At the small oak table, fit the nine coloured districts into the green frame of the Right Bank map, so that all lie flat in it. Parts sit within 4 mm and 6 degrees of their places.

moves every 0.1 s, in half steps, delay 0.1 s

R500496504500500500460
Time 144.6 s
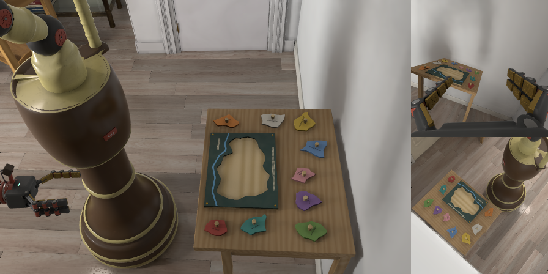C550 R388734401600506506508466406132e328630425

R505496509500500500460
R514494516500500502460
R531490528501498504500
R547484542503498506500
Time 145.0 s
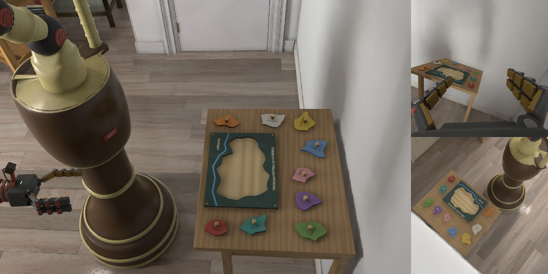C550 R392733404599508507509467406123e330628426

R566482556503498508460
R578478568503496510463
R585478577504496513500
R587476577504496513500
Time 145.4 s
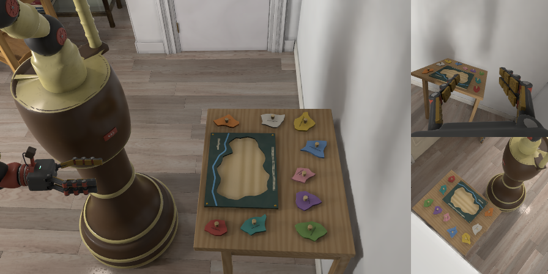C550 R409730418598516509513471405091e342618431

R587476577505496511500
R585476575503494510500
R585478575503494510500
R587476577503494510500
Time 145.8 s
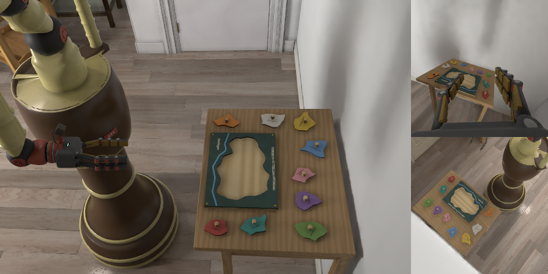C550 R425726431597522512518474405082e357608439

R589476580505496511500
R587476577505496511500
R587476577503496510500
R587476575503494510500
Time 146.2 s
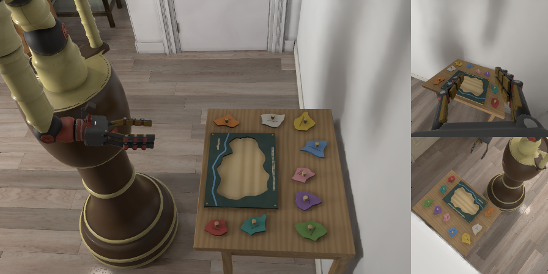C550 R446721448594530516523479405082e373599451

R587476575503494510500
R587476575503494510500
R587476575503494510500
R587476575503496510500e551470573
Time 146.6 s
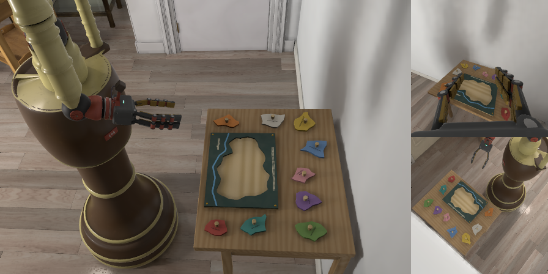C550 R464717463590537521529483406082e386591467

R587476575503496508500
R587474575503494508500
R586474573503494508500
R586474571503494510500
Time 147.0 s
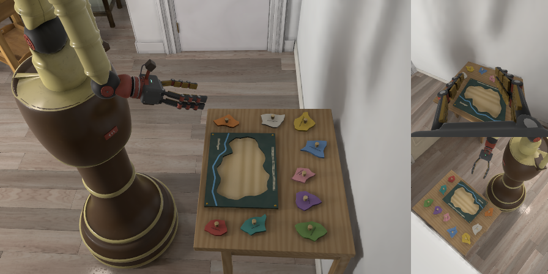C550 R480714477587542524533487406082e394586482

R586476571503494510500
R588474571503494508500
R588474573503494508500
R588474573501494508500
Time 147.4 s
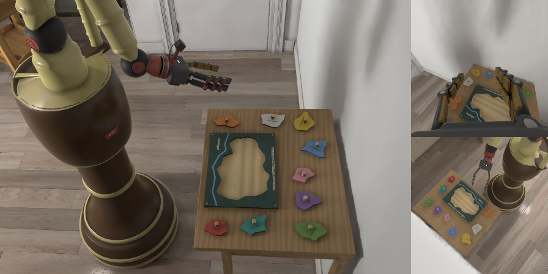C550 R498710492583548529537491408082e399584493

R588472573501494508500
R588474573501494508500
R588472571503494508500
R588474571503492508500
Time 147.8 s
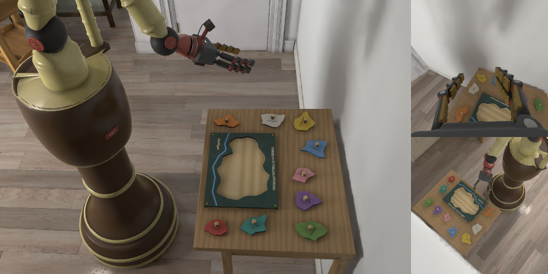C550 R519705509577554533542496409082e404583501

R588474571501492506500
R588474571501494506500
R577476564501494506500
R560478552501496504500
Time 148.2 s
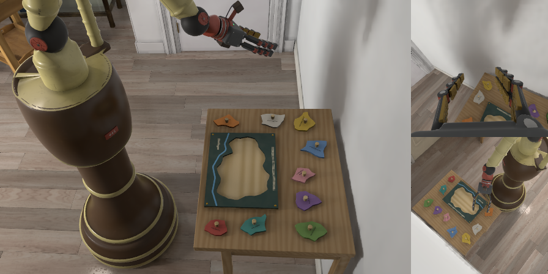C550 R536702523572558537547499412082e412586506

R538484533502498502500
R518488516
R505490505
hold
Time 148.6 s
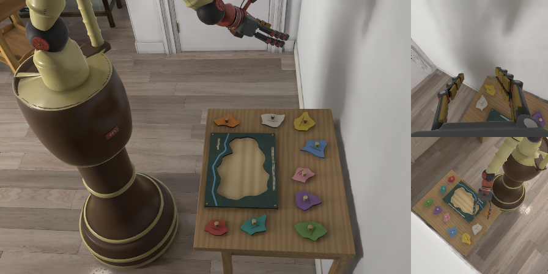C550 R540700526572559538547500412082e415586508

R498496500500498500500
hold
hold
hold
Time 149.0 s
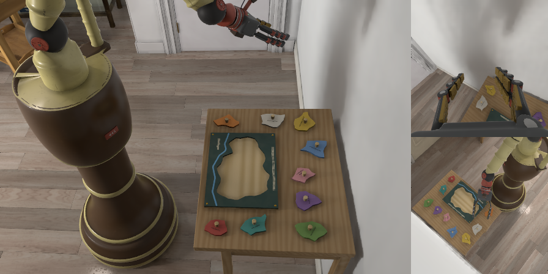C550 R540700526571559539548500412082e416587508

hold
hold
hold
R494492499
R492492501
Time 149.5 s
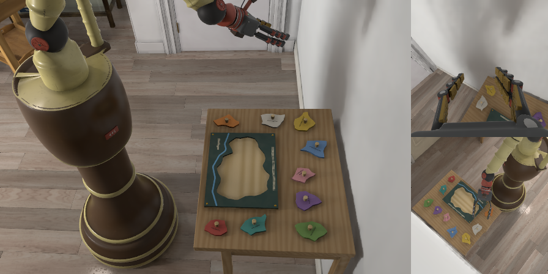C550 R540700526571559539548500412082e415587508

hold
hold
hold
hold
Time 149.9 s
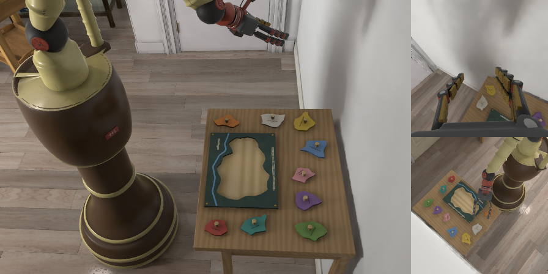C550 R540700526571559539548500412082e415586508

Re510508499
R496502500e510512499
R496508500e508520501
R496516500e508528501
R496524500e510534499
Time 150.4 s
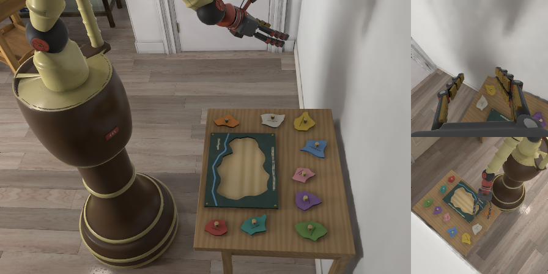C550 R540701526571559539548500412082e415589508

R496530500e512536499
R496538500e516540498
R496538500e514542500
R496536500e512542499
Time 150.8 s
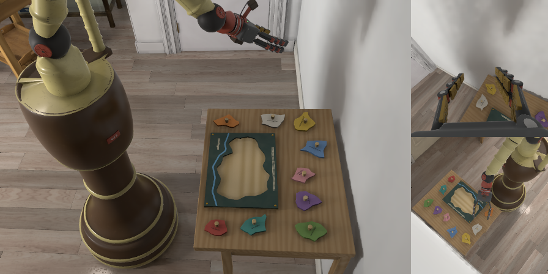C550 R540709526571559539548500412082e416596508

R496528500e508540501
R496528500e508540501
R496532500e510540499
R496530500e510540501
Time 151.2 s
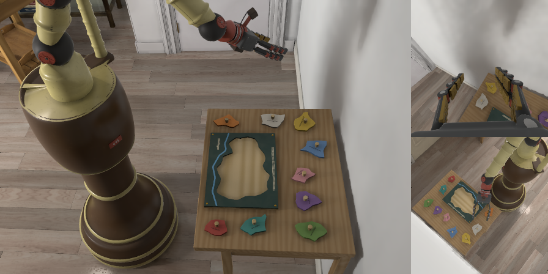C550 R540716526571559539548500412082e416603508

R496528500e508538501
R496528500e508540501
R496532500e510542501
R496534500e512542499
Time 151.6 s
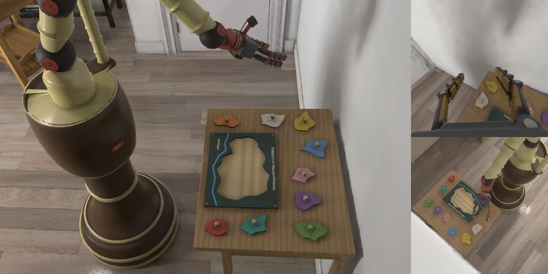C550 R540724526571559539548500412082e416610508

R496532500e510540501
R496528501e508538501
R496526501e508538501
R496526500e508538501
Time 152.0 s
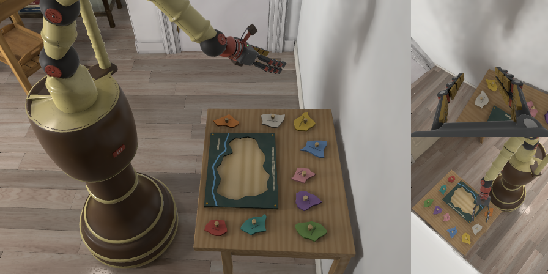C550 R540730526571559539548500412082e416617508

R498532500e512540499
R498530500e510538499
R498528500e508538501
R496530500e508538499
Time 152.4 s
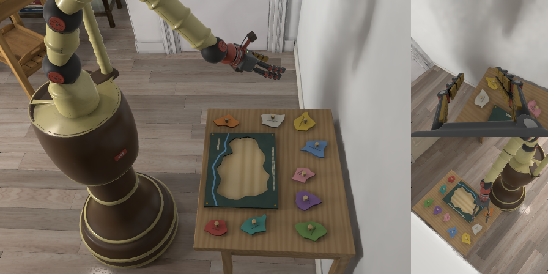C550 R540738526571559539548500412082e416624508

R494528499e508538501
R496528500e508536499
R498526500e508538501
R496530500e510540501
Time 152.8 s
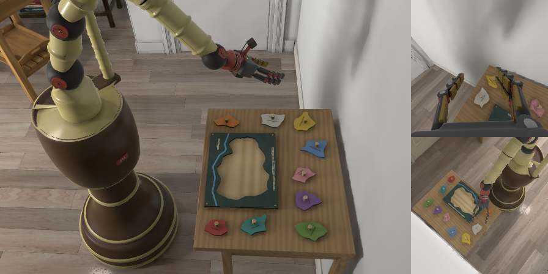C550 R540744526571559539548500412082e416630508

R496530500e508538501
R496530500e510538499
R498530500e510538501
R498530500e510538499
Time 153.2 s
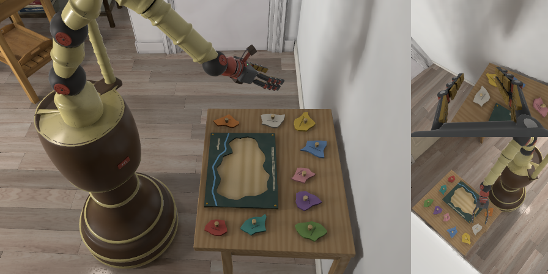C550 R540751526571559539548500412082e416637507

R496528501e508538501
R496528501e506538501
R496528500e506538501
R496528500e508538499
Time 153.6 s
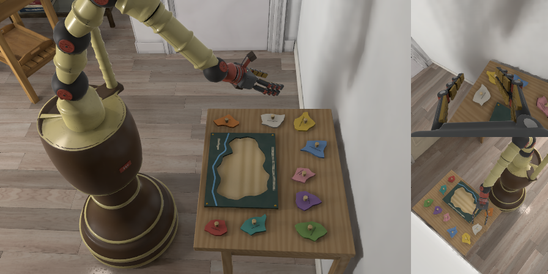C550 R540758526571559539548500412082e416644508

R498526500e508536501
R498530500e510538501
R498532500e510538499
R496530500e508538501
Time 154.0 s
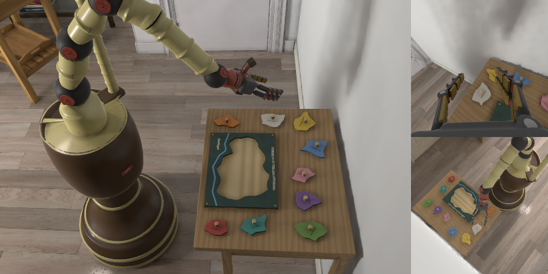C550 R540764526571559539548500412082e416651508

R496528500e508538501
R496526500e506538501
R496528500e508538499
R498530500e508538501
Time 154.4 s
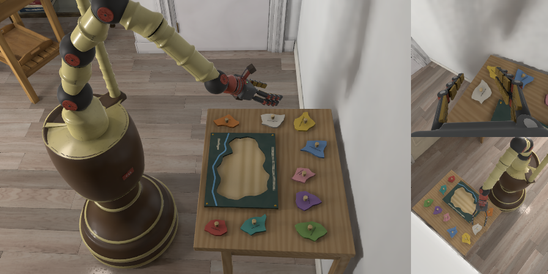C550 R540771526571559539548500412082e416657508

R498530500e510538499
R498530500e508538501
R496528500e508538501
R496528500e506538501
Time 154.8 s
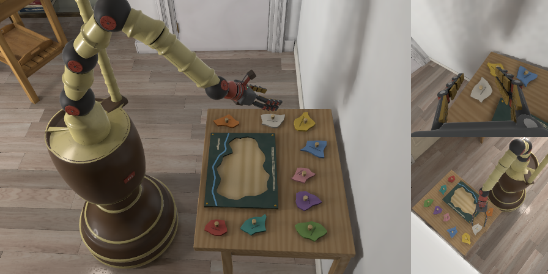C550 R540778526571559539548500412082e416664508

R496528500e508538501
R498528500e508538501
R498530500e510538499
R498528500e508536501
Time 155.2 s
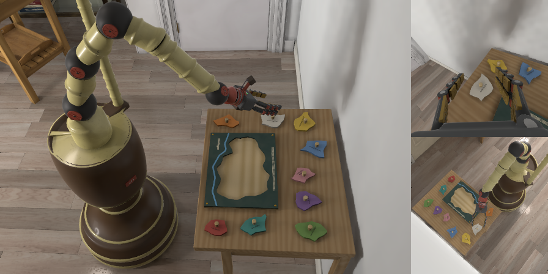C550 R540785526571559539548500412082e416671508

R496528500e508536499
R496526500e506536501
R496522500e504534500
R498514500e502530502
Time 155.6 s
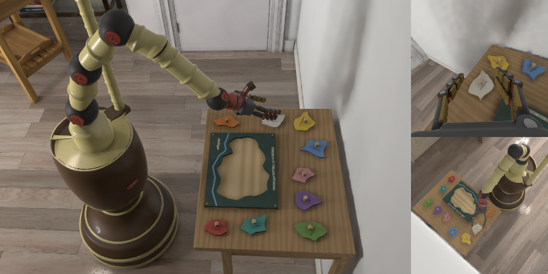C550 R540791526571559539548500412082e415677508

hold
hold
Re508504501
hold
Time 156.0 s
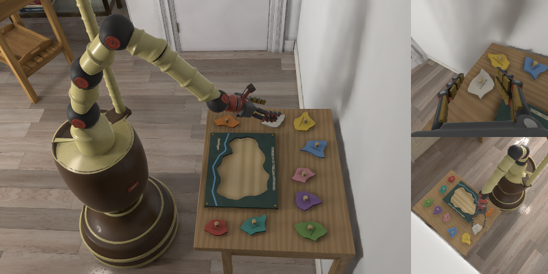C550 R540792526571559539548500412082e415679508

hold
hold
R502506502500500500460
R505514505500500500460
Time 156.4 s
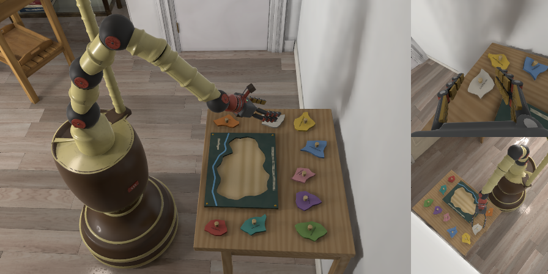C550 R540793527571559539548500412082e415679508

R509526507500500500460
R511530507
R507530505500500498460
R504524502500500498460
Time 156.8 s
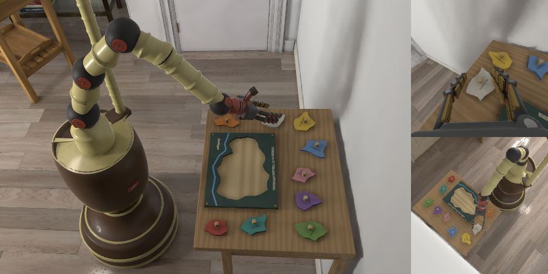C550 R543799528571559539548500412059e420683508

R498516500
R498506500
hold
hold
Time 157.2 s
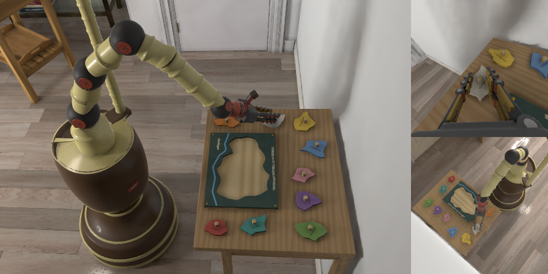C550 R543802528571558539548500412028e422685508

R496498500500500500472
hold
hold
R498496500
